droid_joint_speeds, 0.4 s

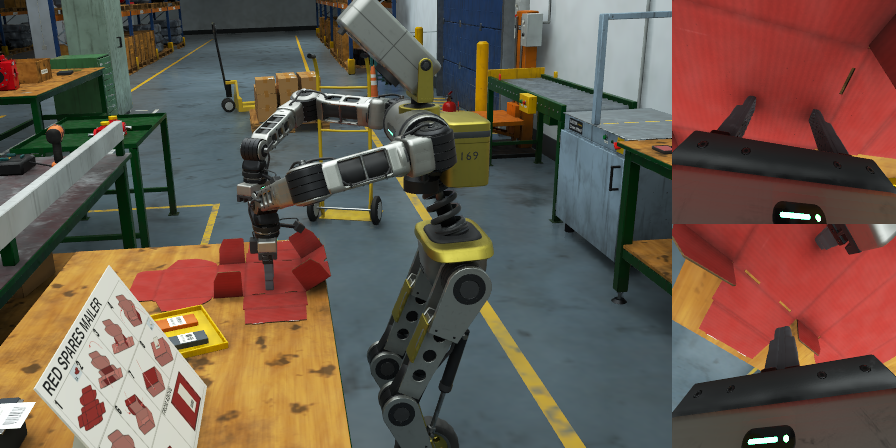R joints 96 33 -109 95 -87 72 -85, 468 -132 914, 4 2 -100, 55 83 4, 0. L joints 81 16 -108 86 82 -69 72, 438 36 815, 1 0 -100, 1 100 0, 75. Torso joints 424. Base. Camera 391 1756 1514, -7 -95 -31, -100 9 -3

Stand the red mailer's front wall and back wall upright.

[-0.13, -0.31, 0.07, -0.82, 0.07, -0.01, 0.62, 1.00, 0.00, 0.00, 0.00, 0.00, 0.00, 0.00, 0.00, 0.31, 0.000, 0.000, 0.000, 0.000]
